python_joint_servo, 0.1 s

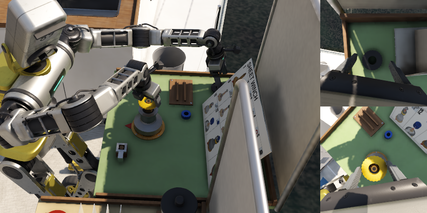R joints 122 4 -109 95 -62 53 11, 392 118 159, 11 33 -94, 95 -32 0, 73. L joints 70 39 -46 51 -122 83 -1, 636 399 66, 34 -2 -94, -6 -100 0, 92. Torso joints 404. Base. Camera 637 -815 1184, -14 66 -74, 97 25 3
right.servo_j([2.128, 0.063, -1.910, 1.650, -1.079, 0.928, 0.188])
right.gripper.move(0.073)
left.servo_j([1.226, 0.676, -0.804, 0.884, -2.129, 1.445, -0.020])
left.gripper.move(0.092)
torso.move(0.404)
base.move(0.000, 0.000, 0.000)

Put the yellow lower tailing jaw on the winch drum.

right.servo_j([2.107, 0.055, -1.935, 1.663, -1.109, 0.893, 0.205])
right.gripper.move(0.063)
